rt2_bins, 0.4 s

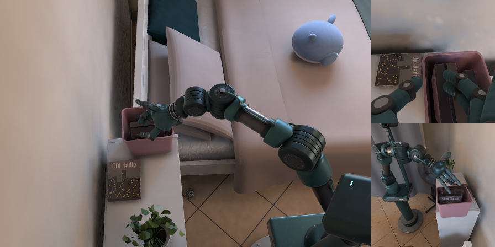R 411 689 213, 8 74 -67, 100 -5 7, 31, tips 0 -26 144, 35 95 135, 12 22 147, -12 23 147, -35 95 136. Camera -222 589 1241, 53 -4 -85, -9 -100 0

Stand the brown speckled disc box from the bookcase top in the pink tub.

0 62 149 121 112 130 146 193 128 128 128 128 128 128 128 128 128 128 128 128 128 128 128
